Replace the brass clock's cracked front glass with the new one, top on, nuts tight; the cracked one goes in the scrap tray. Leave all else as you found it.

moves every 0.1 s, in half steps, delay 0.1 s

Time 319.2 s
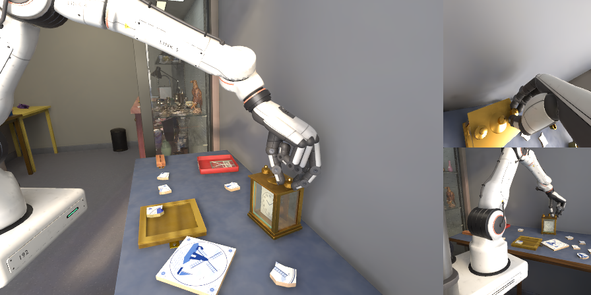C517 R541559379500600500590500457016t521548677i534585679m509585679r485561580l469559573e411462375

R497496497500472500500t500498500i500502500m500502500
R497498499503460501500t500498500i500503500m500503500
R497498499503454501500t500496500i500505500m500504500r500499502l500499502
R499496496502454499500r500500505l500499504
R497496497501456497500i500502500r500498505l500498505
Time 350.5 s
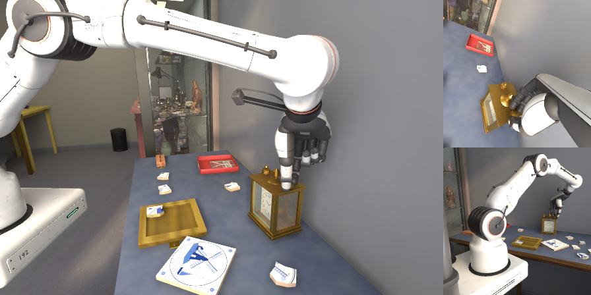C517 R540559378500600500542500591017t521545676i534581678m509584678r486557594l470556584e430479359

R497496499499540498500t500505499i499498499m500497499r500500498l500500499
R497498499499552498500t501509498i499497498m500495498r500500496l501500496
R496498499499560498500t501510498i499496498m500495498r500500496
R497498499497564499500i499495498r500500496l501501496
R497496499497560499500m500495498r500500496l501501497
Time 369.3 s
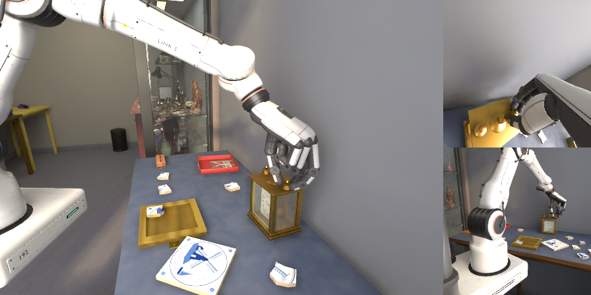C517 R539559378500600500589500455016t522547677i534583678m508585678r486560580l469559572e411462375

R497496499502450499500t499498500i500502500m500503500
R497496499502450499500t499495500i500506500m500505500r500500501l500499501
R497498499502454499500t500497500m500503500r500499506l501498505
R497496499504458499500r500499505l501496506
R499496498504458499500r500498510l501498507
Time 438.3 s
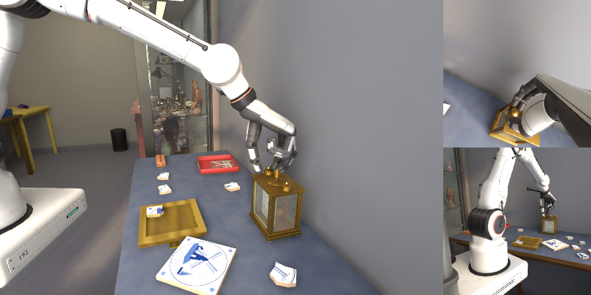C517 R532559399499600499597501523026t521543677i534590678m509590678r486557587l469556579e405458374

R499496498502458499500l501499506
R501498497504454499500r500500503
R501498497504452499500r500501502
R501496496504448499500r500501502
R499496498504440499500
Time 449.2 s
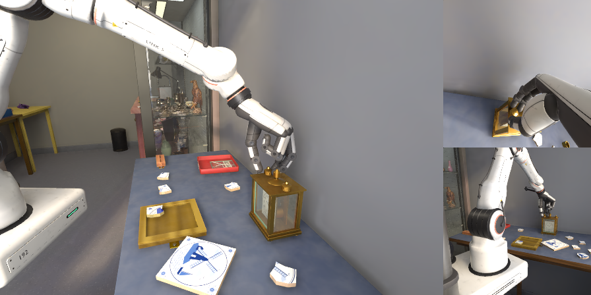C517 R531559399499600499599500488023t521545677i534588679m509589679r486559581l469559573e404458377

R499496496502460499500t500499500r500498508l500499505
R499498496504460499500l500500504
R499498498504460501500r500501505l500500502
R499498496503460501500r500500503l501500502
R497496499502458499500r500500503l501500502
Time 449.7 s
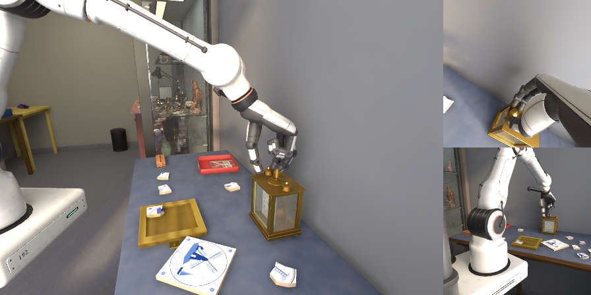C517 R532559398500600499596501527026t521543677i533590679m509590678r486557591l469557581e405458373

R497498499502454499500l501500502
R499498498504452501500l500499502
R499498498504444501500
R499498498503438501500l500499501
R499498498503440501500
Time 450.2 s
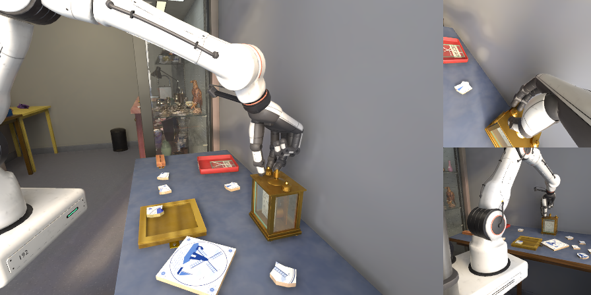C517 R532559398501600499570500571026t521543677i533590679m509590678r486557594l469556584e415464369

R499500496503446501500
R497500499503458501500
R497500499503472501500
R497500499501486502500
R497500497501496502500
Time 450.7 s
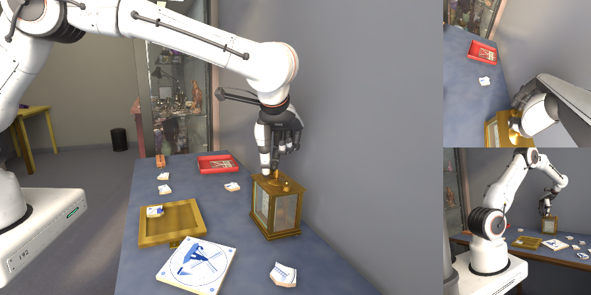C517 R532559398501600500538500592026t521543677i533590679m509590678r486557594l469555585e423471367

R497498499
hold
Rt500503500i501495499m500498500
Rt500505500i501493499m500495500
Rt500505500
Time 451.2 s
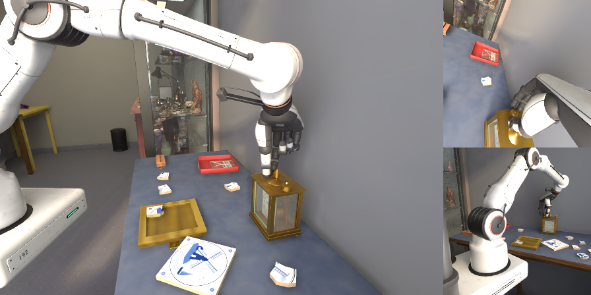C517 R532559398500600500537500593025t521544677i533589678m509590678r486557594l469555585e424472367

R497498499500502500500t500505500i500495500m500495500
Rt500500499i499496500m500495500
R497498499500502500500t500503499i499500500m500499500
R497498499500504500500t501507498i499499499m500498498r500501497l501501498
R497498499500514500500t501512497i499497498m500497497r500500496l501501496
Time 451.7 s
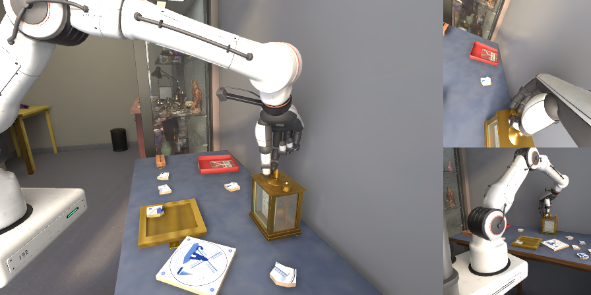C517 R532559398500600500538500593016t521547677i534583678m509585679r486557594l469555585e424472367

R497498499500526500500t501510497r500500496
R498498501500540500500i499496499m500496499r500500496l501501496
R498496501499552498500r500500496l501501497
R498496501499560498500r500500496l501501497
R496498501499562498500r500501496l500501497
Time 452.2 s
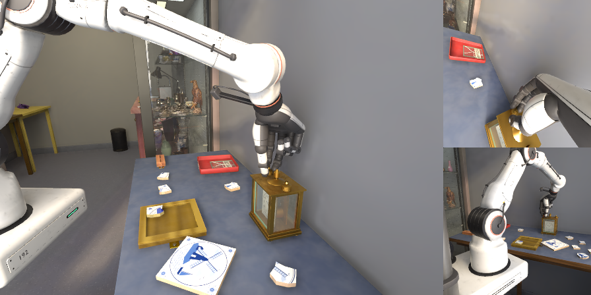C517 R532559398499600500568500573014t521549676i533583678m509585678r486557587l470557579e414463369

R497498499497556499500
R497498499497550499500t501509498r499501496l500501497
R497498499497546499500
R496498499497542499500i499495498m500495498r499501497l500501497
R497498499497540499500
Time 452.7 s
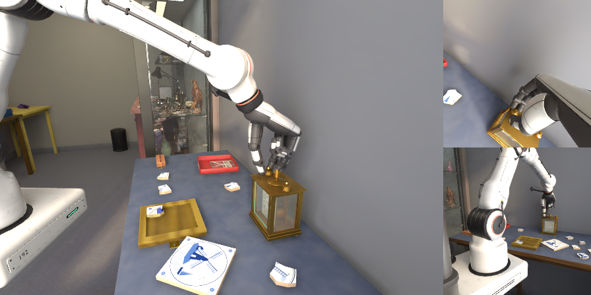C517 R532559398499600501595501532014t521549676i533584678m509585678r486558582l470559574e406458373

R497498499497540499500r500502498
R497498499497542499500
R497498499498542501500
R497498499498542501500r499502499
R497498499498544501500
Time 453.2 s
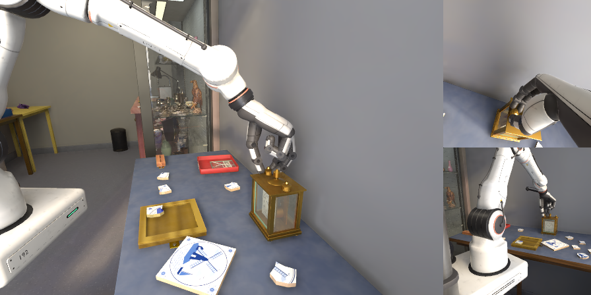C517 R532559399499600501600501494014t521549676i534584678m509585678r486560580l469559573e404458377

R497498499497548499500
R497498499497546499500
R497498497498536501500
R497498497498522501500
hold
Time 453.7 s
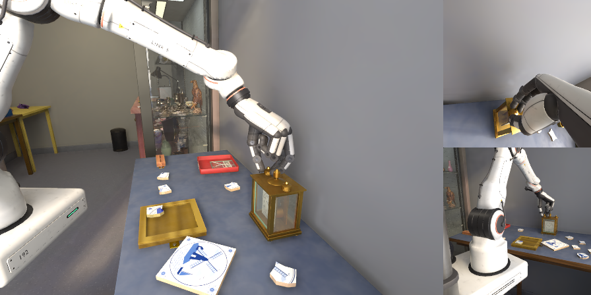C517 R532559399500600500591500459014t521549676i534584678m509585678r485561580l469559573e406459381

hold
Rt500506498i499496499m500496498
R497496497500496500500t500502500i500499500m500499500
R497496497500486500500t500499500i500501500m500501500
R497496497500472500500t500499500i500501500m500502500
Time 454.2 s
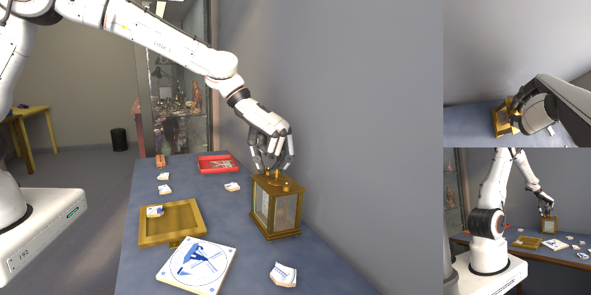C517 R532559399500600500590500457015t522549676i534584678m509585678r485561580l469559573e406460381

R497496497502458499500t500498500i500502500m500502500
R497496497503450501500t500497500i500502500m500502500
R499496498503450501500t500497500i500503500m500503500
R499496498502454499500i499502499
R499498496502458499500t500498500r500499502l500499502
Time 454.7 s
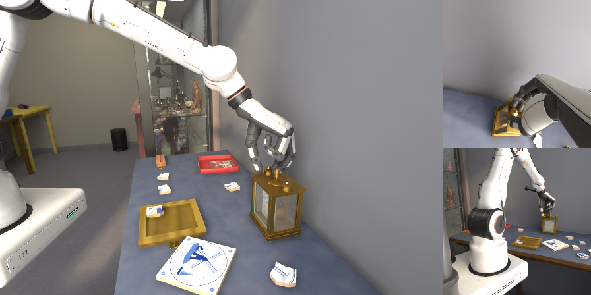C517 R531559399499600499600501493022t522545677i534588678m509588678r485561580l469559573e404458377

R499496496504460499500i500501500r501496505l500497504
R499496496504460499500r501498504l501496506
R499496498504460499500r501498508l501498507
R501498497504460499500r500499507
R501496497502456499500r499499506l501500505
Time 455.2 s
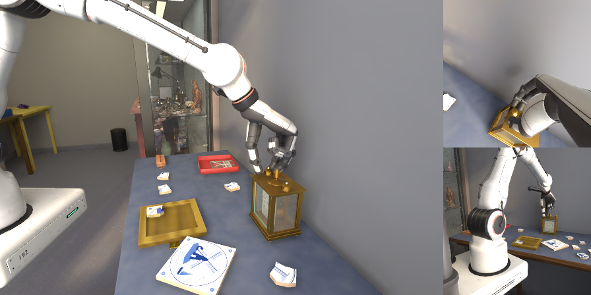C517 R531559399499600499595501531025t522544677i534590678m509590678r486558585l469555579e406458373

R499496498502452499500t500499500
R501496497504448499500r500500503l501500502
R501496497504440499500l500500502
R501496497504438499500r500500502l500500501
R501498497504442501500
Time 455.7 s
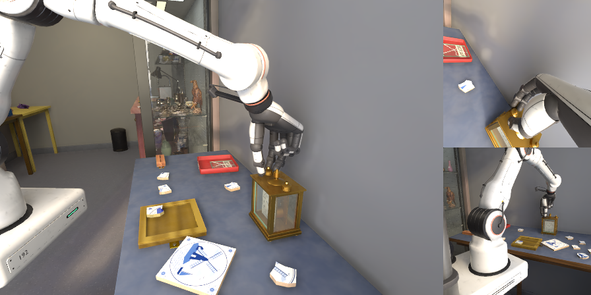C517 R532559398500600499566501575026t521543677i534590678m509590678r486557593l470555584e416465369

R499500496503454501500
R499500498502464499500
R499498498502478499500
hold
R499498498501498502500
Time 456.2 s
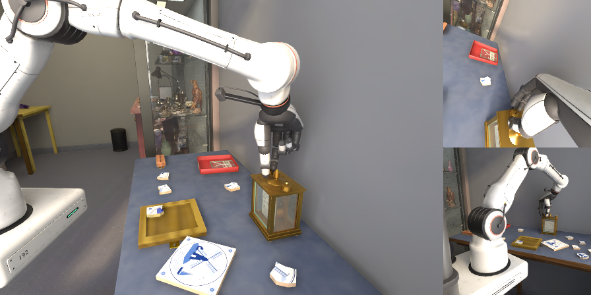C517 R532559398500600500538500593026t521543677i534590678m509590678r486557594l469555585e423471367

hold
hold
Rt500505500i500495500m500495500
R497498499500502500500
Rt500505500i500495500m500495500
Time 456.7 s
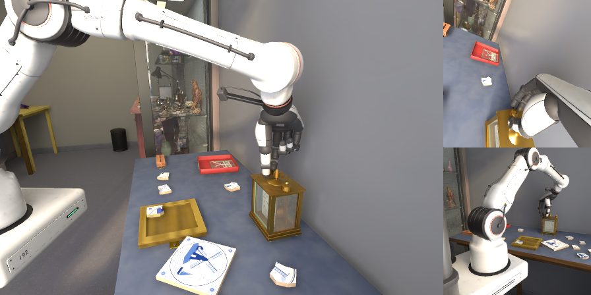C517 R532559398499600500537500593022t522545677i534587678m509588678r486557594l469555585e424472367

Rt500504500i500495500m500499500
R497498499499502498500t500499500i500495500
R497498499499504498500t500499500i500495500
R497498499502514499500t500504499i499499499m500497499
R499498498500526500500t501509498i499498498m500495498r500501496l501501497
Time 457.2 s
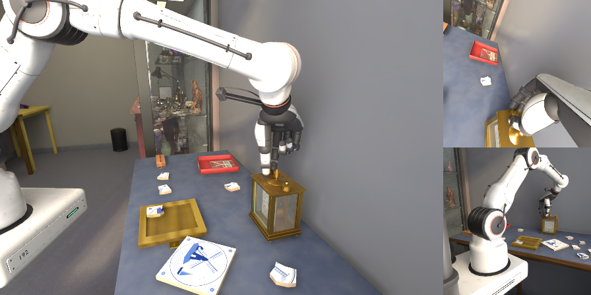C517 R532559398500600500540500592017t521546677i534582679m509586678r486557594l469555585e422470367

R497498499500540500500t501510497i499498498r500500496l501501496
R497498499499552498500i499496499m499495498r500500496
R497498499499560498500t501510497i499495499m499495498r500500496l501501496
R497498499499562498500r500500496
R497498499497556499500r500501496l501501497
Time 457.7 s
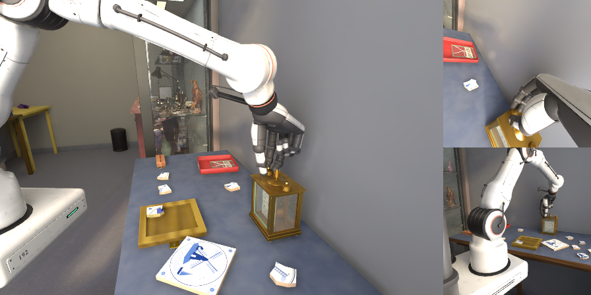C517 R532559398499600501576500565014t522549676i534583678m509585678r486557588l470557579e411462370

R497498499497548499500t500509498r500501496l500501497
R497498499497546499500
R497498499497544499500r500501496l500501497
R497498499497540499500
R497498499497538499500r499501497l500501497
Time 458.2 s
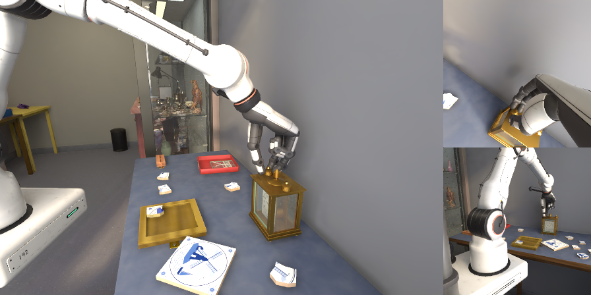C517 R532559399499600501596500528014t521549676i534583678m509585678r486558583l469558575e406458373

R497498499498540501500
R497498497498540501500r499502498
R497498499497542499500
R497498497497544499500
R497498499498546501500
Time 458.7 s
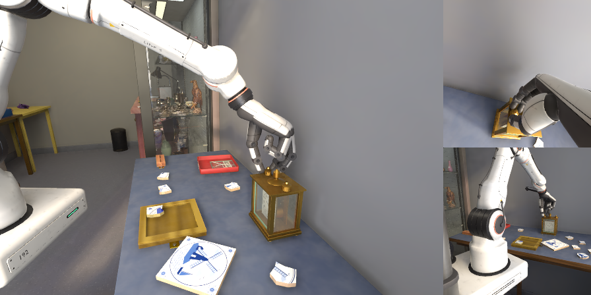C517 R532559399500600500599500486014t521549676i534583678m509585678r485560580l469559573e404458378

R499498498498544501500
R499498496497536499500
R497498497497524499500
hold
R499498496500502500500
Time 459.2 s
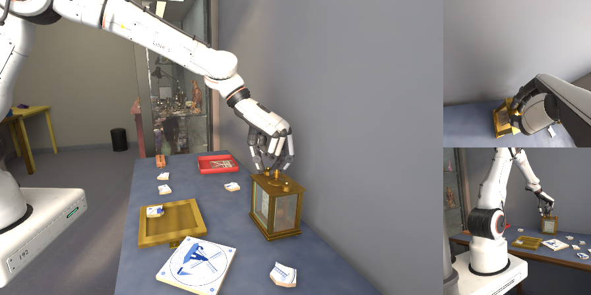C517 R532559399500600500590500456014t521549677i534583678m508585678r485560580l469559572e406460381

hold
hold
Rt500505499i499497499m500497499
R497496497500496500500t500501500i500499500m500499500
R497496497500484500500t500499500i500501500m500501500
R497496497500472500500t500499500i500502500m500502500
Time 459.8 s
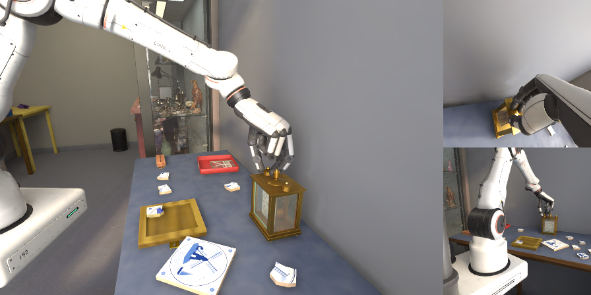C517 R532559399500600500591500458015t521548677i534583678m509585678r485560580l469559572e406459381

R497496497500458500500t500498500i500502500m500503500
R497498499503450501500t500497500i500503500m500503500
R499496498503450501500t500496500i500506500m500503500r500498503l500499502
R499494496502454499500r500497509l501497507
R499496496503458497500i500503500r500500507l500498505
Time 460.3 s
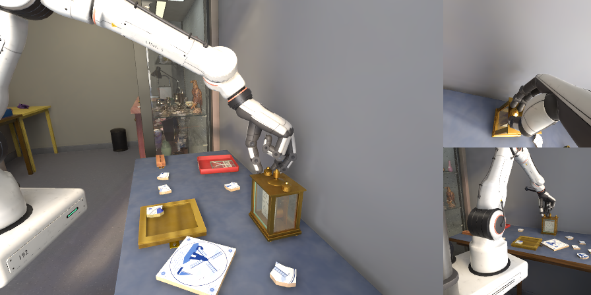C517 R532559399499600499600501497024t521544677i534589678m509589678r486559581l469559574e404458376

R499496498504460499500r500499504l501498507
R499496498502460499500r500500503l501499506
R499496498502460499500r500500503l502498504
R499496496504458499500r500500503l501500503
R501496497504454499500r500500503
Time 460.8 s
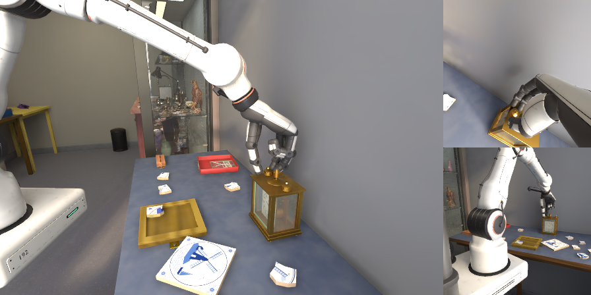C517 R531559399499600499594501534026t521543677i534591678m509590678r486558590l470555583e407459372

R501496497504452499500r500500503l500500501
R501496497504448499500
R501496497504440499500r500499502
R503498497502438499500
R501498497502444499500
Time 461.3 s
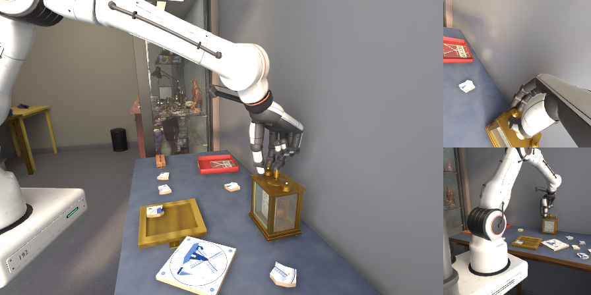C517 R532559398500600499566501575026t521543677i534591678m509590678r486557593l469555584e416465369

R499498498503452501500
R499498498503464501500
R501498497502478499500
R501498497502490499500
hold
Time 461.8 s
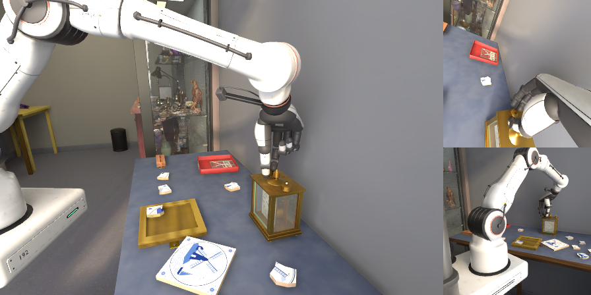C517 R532559398500600499537501593026t521543677i534591678m509590678r486557594l470555584e424471367

hold
hold
Rt500506500i500494500m500494500
hold
R497498499500502500500t500506500i500493500m500494500
Rt500501500i499493500m500494500
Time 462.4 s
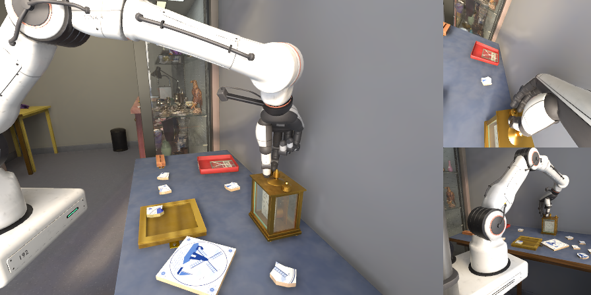C517 R532559398500600500537500593017t521546677i534585678m509585678r486557594l470555584e424472367

R497498499500502500500t500500499i499493499m500499499
R497498499500504500500t500505499i499498499m500498499
R497498499500514500500t501510497i499498498m500497498r500501497l501501498
R497498499500526500500t501514497i499497498m500495498r500500496l501501496
R497498499499540498500t502512497r500500496
